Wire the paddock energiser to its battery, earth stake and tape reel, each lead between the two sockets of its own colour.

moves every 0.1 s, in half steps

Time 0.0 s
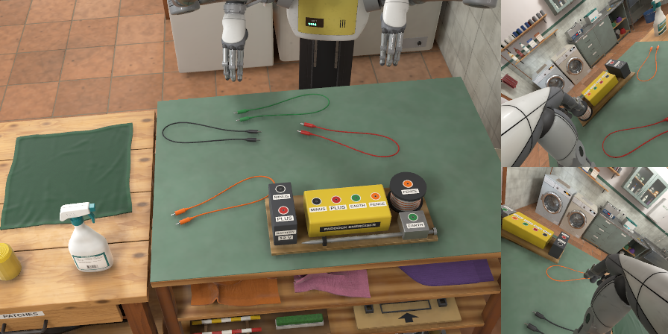C548 R479791613500600500486500401104t509490633i525612635m507613635r489613631e431783694 L586782615500600500514500599104t509510633i525388635m507387635r489387631e666770668

R501498502 L501498502
Li499500500m500502500
Li497500500m499521498r499511501
Li494500500m498547484r499545493
Li493500500m500558458r500563468
Lm501541454r501553444
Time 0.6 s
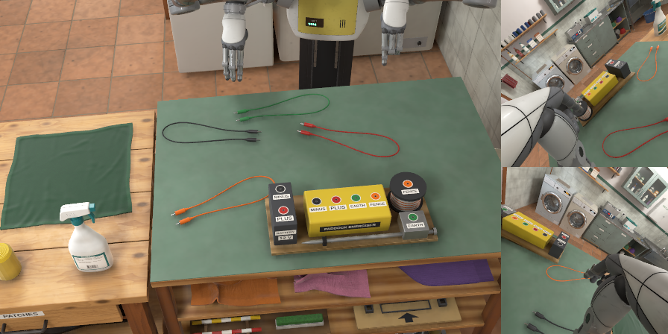C548 R479791613500600500486500401104t509490633i525612635m507613635r489613631e431783694 L586782615500600500514500599078t509510633i518388634m505445606r487444612e666770668

Lm502517467r502524450
Lr501505473
Lm500501493r500500492
Lt500498501i499501500m500500495r500500497
L484506504t501494501i499504501r500500499
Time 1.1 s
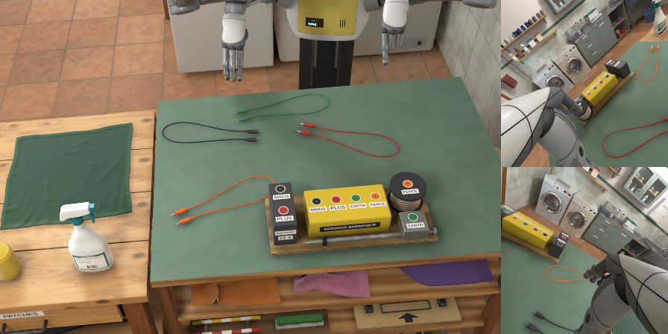C548 R479791613500600500486500401104t509490633i525612635m507613635r489613631e431783694 L586782615500600500514500599071t509509633i516392635m506453581r489457572e666770668

L459516505t501491501i499507501
L433528504500500504500t502490500i500507499
L417534506501502513500t501493500i500505499
L412540506502504521500i500503498
L412544506503504529500t500498499i500504499
